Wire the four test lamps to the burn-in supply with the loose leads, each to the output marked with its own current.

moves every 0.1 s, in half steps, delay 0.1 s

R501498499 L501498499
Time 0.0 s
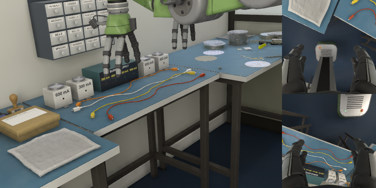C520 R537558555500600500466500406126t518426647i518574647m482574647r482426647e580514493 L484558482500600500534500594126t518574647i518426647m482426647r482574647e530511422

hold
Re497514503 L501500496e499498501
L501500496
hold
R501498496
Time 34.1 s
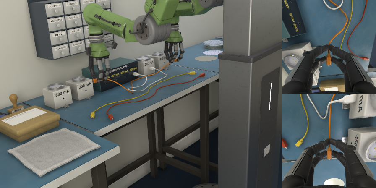C520 R537603668499600499425500566000t519498647i518508648m482512646r482489646e575523603 L455594577499600500551501414000t519504648i518494648m482488646r482512646e509539521

R507496492500446500500 L536498528501550498500
R508498490500444500500 L536498528501550498500
R510498491500444500500 L538498528500548500500
R510498491500446500500 L538496528500548500500
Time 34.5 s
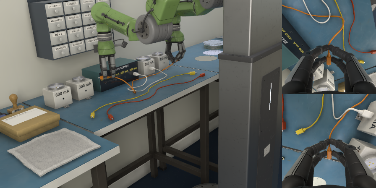C520 R538603667499600498405500531000t519498647i518508648m482512646r482489646e576524602 L462594583499600500516500401000t519504648i518494648m482488646r482512646e510539522

R510498491498444499500 L538496528500550500500
R510498491498444499500 L538498528500550500500
R509498493500446500500 L537500530500550500500
R507498494500446500500 L534502529501548498500
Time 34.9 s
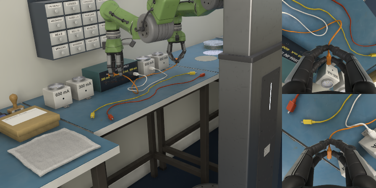C520 R541603665500600498400500490000t519498647i518508648m482512646r482489646e577525600 L471594589499600500479499402000t519504648i518494648m482488646r482512646e511538524

R507500494500444500500 L532508528501548498500
R504502495500444500500 L531522530500546500500
R506508496498446499500 L530536532502542501500
R502512501498448499500 L524546531502536501500
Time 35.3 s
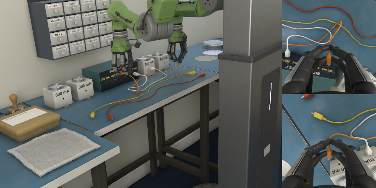C520 R542603665501600498413500452000t519498647i518508648m482512646r482489646e577526599 L477597596499600500447499415000t519504648i518494648m482488646r482512646e511538527

R500516504500452500500 L519552527500530500500
R499516504500464500500 L511544520501522498500
R497510501500476500500 L507528509503512499500
R498502499502488501500 L503512503502506501500
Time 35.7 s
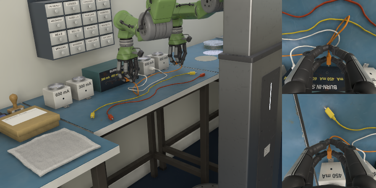C520 R542607666502600498431500427000t519498647i518508648m482512646r482489646e576527601 L481607602500600500431499428000t519503647i518493648m482488646r482512646e511538531

L503502499
hold
R501498498500500500500
hold
